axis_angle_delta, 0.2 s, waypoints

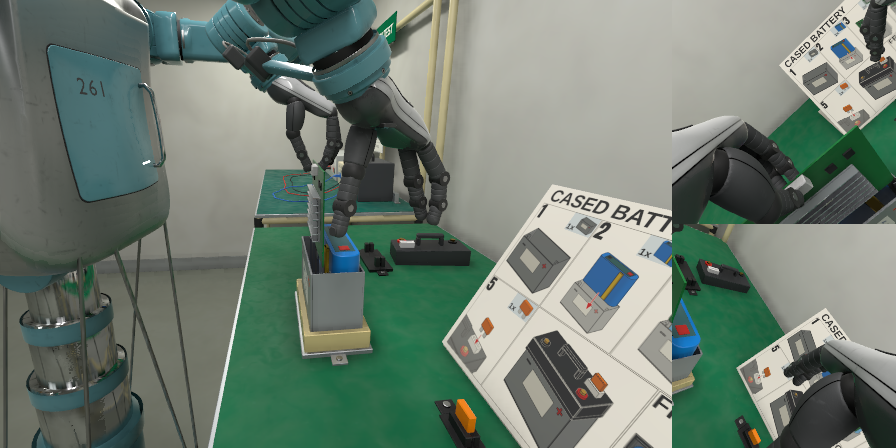R 507 -180 254, 0 0 -100, 83 56 0, 96, tips 15 -12 123, 21 106 124, 4 106 125. L 417 38 284, 4 0 -100, -98 -18 -4, 6, tips 15 -37 124, 23 -57 126, 4 -58 126. Base. Camera 457 -538 345, -1 96 -27, 100 1 2

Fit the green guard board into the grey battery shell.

right position: 0.0 0.0 0.0
left position: 0.0 0.0 -0.5; rotation: -0.17 0.15 -0.97 1.2; gripper: 0.0; thumb: 0.3 -2.8 -1.3; index: -0.3 2.0 -0.9; middle: 0.0 1.1 -0.5
base: 0.0 0.0 0.0
